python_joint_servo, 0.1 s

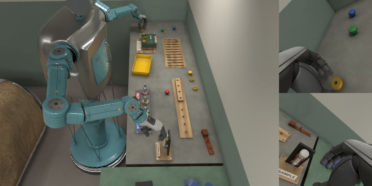R joints 95 72 -102 109 58 -52 50, 509 -360 202, 0 0 -100, 100 0 0, 42, tips 15 18 124, 24 75 126, 7 76 125. L joints -25 50 51 58 45 -46 15, 162 819 48, 0 0 -100, -38 -93 0, 45, tips 15 -17 124, 24 -77 125, 6 -77 125. Torso joints 360. Base. Camera 619 -1015 1139, -18 68 -71, 97 25 -1
right.servo_j([1.658, 1.257, -1.777, 1.909, 1.013, -0.902, 0.875])
right.gripper.move(0.042)
right.move_thumb(0.015, 0.018, 0.124)
right.move_index(0.024, 0.075, 0.126)
right.move_middle(0.007, 0.076, 0.125)
left.servo_j([-0.438, 0.870, 0.884, 1.011, 0.789, -0.805, 0.266])
left.gripper.move(0.045)
left.move_thumb(0.015, -0.017, 0.124)
left.move_index(0.024, -0.077, 0.125)
left.move_middle(0.006, -0.077, 0.125)
torso.move(0.360)
base.move(0.000, 0.000, 0.000)

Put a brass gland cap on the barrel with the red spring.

right.servo_j([1.658, 1.256, -1.777, 1.908, 1.013, -0.903, 0.875])
left.servo_j([-0.399, 0.871, 0.849, 0.961, 0.789, -0.772, 0.247])
left.gripper.move(0.036)
left.move_thumb(0.015, -0.022, 0.124)
left.move_index(0.024, -0.072, 0.125)
left.move_middle(0.006, -0.072, 0.125)
